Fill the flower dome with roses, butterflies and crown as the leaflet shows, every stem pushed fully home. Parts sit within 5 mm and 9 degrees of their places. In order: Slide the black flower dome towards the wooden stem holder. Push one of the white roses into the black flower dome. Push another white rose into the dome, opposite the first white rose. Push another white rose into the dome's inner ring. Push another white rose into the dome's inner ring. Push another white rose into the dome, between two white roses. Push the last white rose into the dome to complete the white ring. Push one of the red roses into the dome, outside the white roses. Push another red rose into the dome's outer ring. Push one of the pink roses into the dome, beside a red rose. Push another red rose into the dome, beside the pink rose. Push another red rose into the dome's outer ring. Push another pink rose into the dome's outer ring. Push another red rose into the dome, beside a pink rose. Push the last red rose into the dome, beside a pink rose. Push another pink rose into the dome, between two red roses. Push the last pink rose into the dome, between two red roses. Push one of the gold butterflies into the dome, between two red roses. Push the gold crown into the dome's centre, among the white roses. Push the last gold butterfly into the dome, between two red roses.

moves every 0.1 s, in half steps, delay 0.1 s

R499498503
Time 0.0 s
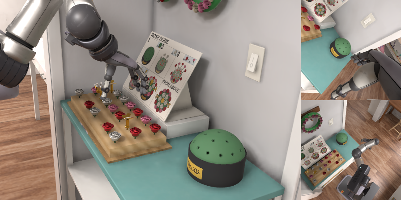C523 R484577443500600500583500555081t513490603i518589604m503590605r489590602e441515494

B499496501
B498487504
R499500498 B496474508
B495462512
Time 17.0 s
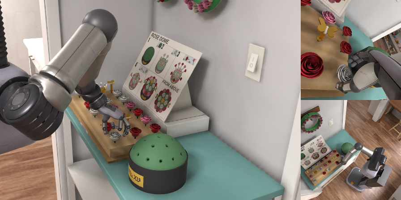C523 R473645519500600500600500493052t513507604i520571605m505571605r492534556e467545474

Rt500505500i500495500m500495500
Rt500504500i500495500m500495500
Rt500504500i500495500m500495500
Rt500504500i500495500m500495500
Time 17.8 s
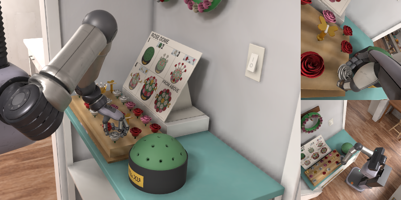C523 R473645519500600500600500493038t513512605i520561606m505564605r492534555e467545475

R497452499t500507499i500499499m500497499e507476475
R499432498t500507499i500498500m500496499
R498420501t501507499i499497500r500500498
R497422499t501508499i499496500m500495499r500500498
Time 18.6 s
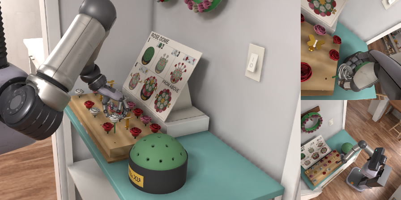C523 R473628519500600500600500493035t513514604i520561605m505563605r492534550e468535466

hold
R499494498
R503470497499496503500e513490478
R514442492499492507500t500508499r500501499e524478453
R547422479500486515500e549472413
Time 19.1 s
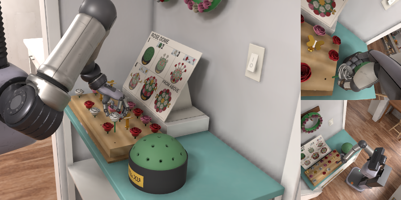C523 R473626519500600500600500493035t513514604i520561605m505563605r492535548e468535464

R581418461502480521500e570478381
R612430446502474525500e586498360
R630444437502472527500t500510499i500496499m500495499e586520355
R637458434504472526500t500511499i500495499m500494499r500500499e579538360
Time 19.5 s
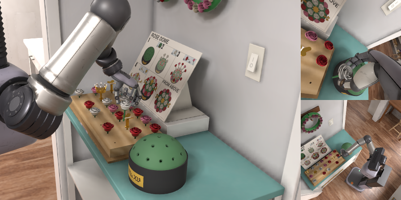C523 R485612513489599499599511505035t513514604i520561605m505563605r492536548e479531445

R639466433503472524500e567552373
R640474430505472524500t501511498e556562389
R639484428506472526500e547570408
R633500429509470529500e542576427
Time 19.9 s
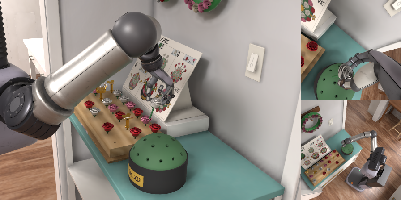C523 R510605501472596499594527522035t513514605i520561605m505563605r492536547e492539422

R617520431510470530500
R570546448510476524500
R520560470506484515500
R492546490503492507500
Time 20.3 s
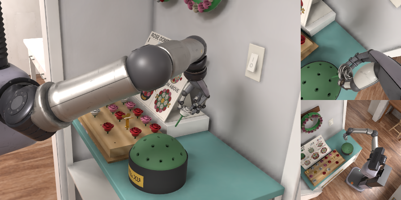C523 R531608488455589499582542540035t513514604i520561605m505563605r492536547e499552411

R488522498t501507499i499497499m500495498
hold
hold
Rt500508499m500496499
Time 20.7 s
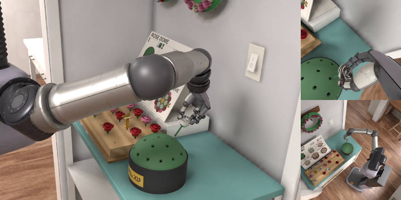C523 R530614487452588498579544543035t513514604i520561605m505562605r492536547e500555410

hold
hold
R496496502
R494496502
hold
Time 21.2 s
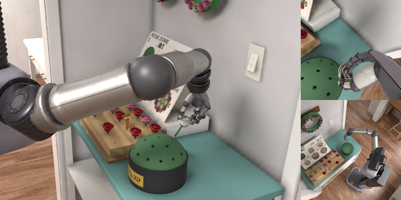C523 R530614487452588498579544543035t513514604i520561605m505562605r492536547e500555410

R496498502
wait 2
R498502501
R496506500
R493508499499500498500
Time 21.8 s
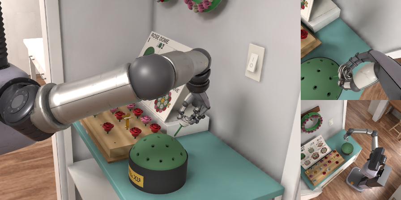C523 R530614487452588498579544543035t513514604i520561605m505562605r492536547e500555410

R491510499
R491510499
R491510499
R491510499
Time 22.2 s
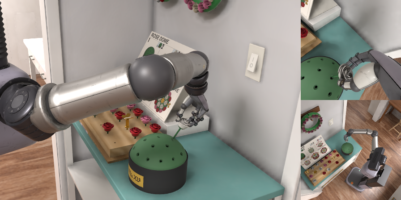C523 R529617487453588498579543543035t513514604i520561605m505562605r492536547e500555409

R491510499
R492510501
R492512501
R492512501
